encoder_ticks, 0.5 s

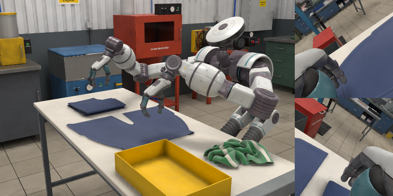R joints 111 44 -42 93 -125 95 -149, 878 -301 189, -1 0 -100, 100 0 -1, 55, tips 22 21 153, 30 96 155, 6 96 155. L joints 120 47 -65 108 59 -90 55, 810 171 135, -1 0 -100, -100 0 1, 55, tips 21 -21 153, 30 -96 155, 6 -96 154. Torso joints 237. Base. Camera 1632 1449 658, -50 -82 -29, -85 53 -1
3314,2550,1566,3104,626,3132,357,55,22,21,153,30,96,155,6,96,155,3415,2578,1305,3279,2722,1028,2675,55,21,-21,153,30,-96,155,6,-96,154,237,0,0,2048

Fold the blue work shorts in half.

3340,2426,1525,2922,553,3052,307,49,22,23,153,30,93,155,6,93,155,3422,2543,1286,3149,2717,1091,2601,48,21,-23,153,30,-93,155,6,-93,154,237,0,0,2048
